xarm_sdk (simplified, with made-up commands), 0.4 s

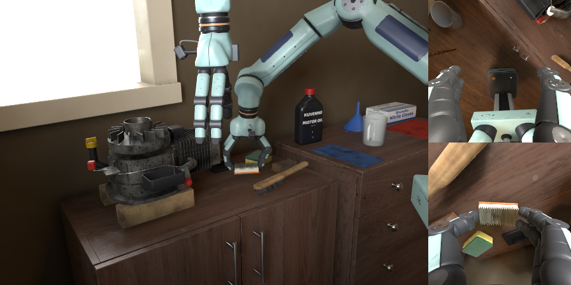R 656 -430 57, 10 -15 -98, 96 26 5, 75, tips 0 -52 176, 15 46 178, -15 46 178. L 640 13 321, 0 0 -100, 0 -100 0, 152, tips 0 92 177, 15 -91 178, -15 -91 178. Camera 472 748 513, 23 -93 -30, -97 -22 -5
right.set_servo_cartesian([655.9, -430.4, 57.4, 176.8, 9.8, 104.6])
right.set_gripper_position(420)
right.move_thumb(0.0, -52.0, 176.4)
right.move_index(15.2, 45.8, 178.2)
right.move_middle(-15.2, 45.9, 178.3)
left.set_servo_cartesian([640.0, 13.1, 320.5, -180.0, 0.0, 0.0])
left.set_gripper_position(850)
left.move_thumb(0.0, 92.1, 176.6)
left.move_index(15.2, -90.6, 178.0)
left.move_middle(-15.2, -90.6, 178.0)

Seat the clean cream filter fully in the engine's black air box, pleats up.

right.set_servo_cartesian([601.0, -380.2, 98.5, 177.0, 10.3, 106.2])
right.set_gripper_position(337)
right.move_thumb(0.0, -41.6, 175.6)
right.move_index(15.2, 36.9, 177.3)
right.move_middle(-15.2, 36.9, 177.3)
left.set_servo_cartesian([639.5, 13.1, 320.9, -180.0, 0.0, 0.0])
